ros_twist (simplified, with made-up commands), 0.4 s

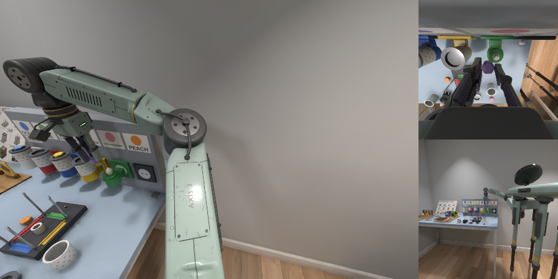R 716 225 220, 8 -5 -100, -51 -86 1, 26. Base. Camera 242 -28 499, 82 -27 -51, -31 -95 0

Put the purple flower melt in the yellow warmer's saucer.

twist: {linear: {x: 0.104, y: 0.137, z: 0.007}, angular: {x: 0.00, y: 0.00, z: 0.00}}
gripper: {position: 0.025}
cmd_vel: {linear: {x: 0.000, y: 0.000}, angular: {z: 0.000}}
